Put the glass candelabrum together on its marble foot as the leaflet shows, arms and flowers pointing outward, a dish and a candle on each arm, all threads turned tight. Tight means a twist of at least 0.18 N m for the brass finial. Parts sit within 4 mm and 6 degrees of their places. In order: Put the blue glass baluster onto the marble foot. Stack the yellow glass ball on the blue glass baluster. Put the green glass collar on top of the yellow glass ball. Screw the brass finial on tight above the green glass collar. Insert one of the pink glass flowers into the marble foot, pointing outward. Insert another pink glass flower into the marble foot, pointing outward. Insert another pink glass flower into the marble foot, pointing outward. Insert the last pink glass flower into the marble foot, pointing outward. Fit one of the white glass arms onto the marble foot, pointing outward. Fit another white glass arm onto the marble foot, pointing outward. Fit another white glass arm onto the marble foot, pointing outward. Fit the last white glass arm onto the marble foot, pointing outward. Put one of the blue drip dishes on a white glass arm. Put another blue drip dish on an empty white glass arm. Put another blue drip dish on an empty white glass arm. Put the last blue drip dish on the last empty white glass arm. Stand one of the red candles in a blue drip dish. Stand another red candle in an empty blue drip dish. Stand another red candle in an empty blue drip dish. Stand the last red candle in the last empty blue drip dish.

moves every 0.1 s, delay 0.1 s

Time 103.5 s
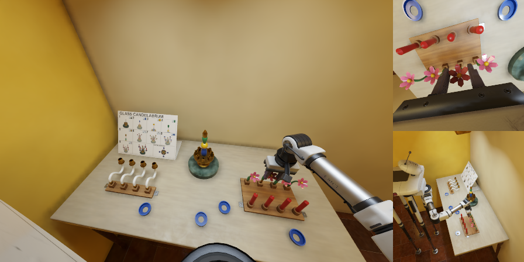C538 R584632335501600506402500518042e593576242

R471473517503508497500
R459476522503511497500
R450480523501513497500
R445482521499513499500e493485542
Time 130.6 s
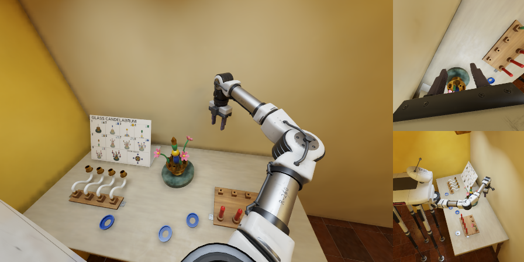C538 R526599391500600501560501420054e563560310

hold
hold
R502493496500503500500
R507487491500508500500e505486492
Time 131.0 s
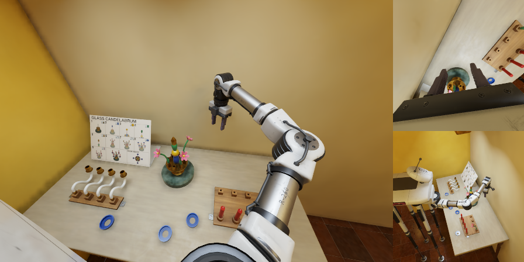C538 R526599391500600501559500419054e563560310

R514490482500517500500e514481480
R520498473500525501500e522486473
R525506465499531501500e529496465
R528511461499535501500
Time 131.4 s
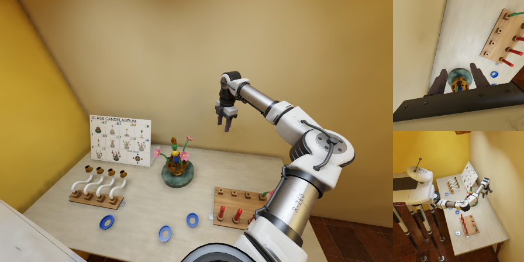C538 R533596382500600501534501406054e568555303

R529514459499538501500
R530514458500538501500
R530514458500538501500
R530515459500538502500
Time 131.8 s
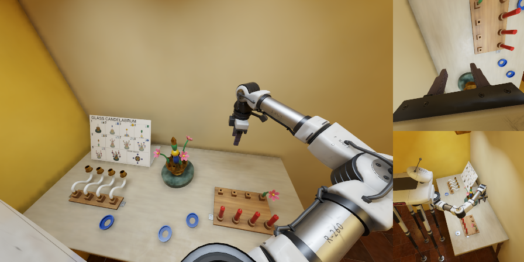C538 R545602364499600501480501402054e581555284

R530516459499538502500
R530516459499538501500
R529515459500538501500
R529516459500538501500
